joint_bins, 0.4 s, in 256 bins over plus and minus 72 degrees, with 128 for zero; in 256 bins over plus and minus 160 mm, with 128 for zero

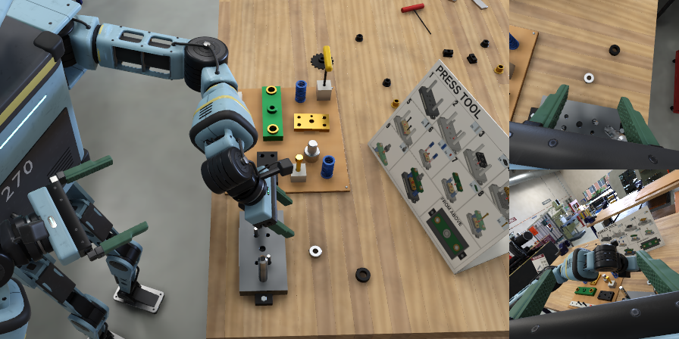R joints 61 31 -16 137 -114 68 37, 410 -87 454, 56 83 -9, 77 -55 -33, 110. L joints 93 19 -81 83 48 -91 -96, 614 119 181, 52 21 -83, 38 -92 1, 67. Torso joints 502. Base. Camera 771 -382 1102, -24 52 -82, 93 38 -3

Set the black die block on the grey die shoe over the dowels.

128 128 128 128 128 128 128 255 130 132 135 121 137 114 138 186 128 128 128 128
